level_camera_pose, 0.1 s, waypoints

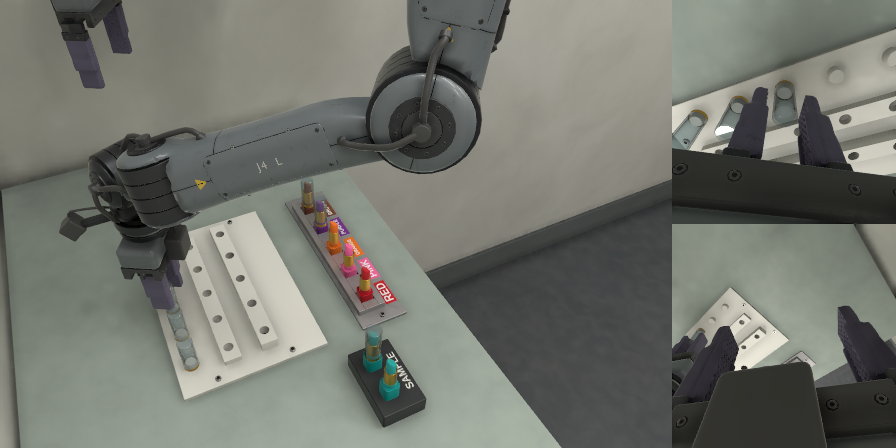R -340 404 781, 0 100 0, 11 0 99, 94. L -244 618 527, 0 100 0, 9 0 100, 30. Base. Camera 668, -1 69 73, 100 1 0
R415601445500600500511500599094 L439655382500600500509500600030 B500500500

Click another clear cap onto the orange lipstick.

L439656382500600501508499600000
